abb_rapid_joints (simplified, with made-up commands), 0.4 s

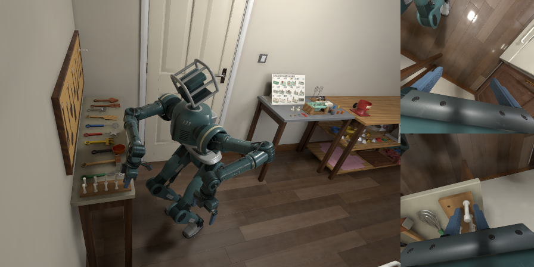R joints 97 -12 -95 59 84 -89 93, 515 110 43, 24 -10 -97, 38 93 0, 28. L joints 19 114 -27 114 109 -76 12, 317 471 57, 0 0 -100, 0 100 0, 110. Torso joints 239. Base. Camera 907 923 961, -61 -58 -54, -75 64 15
T_ROB_R: MoveAbsJ [97.2,-11.8,-94.9,59.2,84.4,-88.9,93.0], v10, fine, tool0;
T_ROB_R: g_MoveTo 28.2;
T_ROB_L: MoveAbsJ [19.3,114.3,-26.8,114.4,108.9,-75.7,12.3], v10, fine, tool0;
T_ROB_L: g_MoveTo 110.0;
Set_torso [239.4];
Set_base [0.0,0.0,0.0];

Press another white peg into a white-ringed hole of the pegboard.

T_ROB_R: MoveAbsJ [97.3,-11.8,-94.9,59.2,84.5,-89.0,93.0], v10, fine, tool0;
T_ROB_R: g_MoveTo 1.4;
Set_base [0.2,-0.1,0.0];
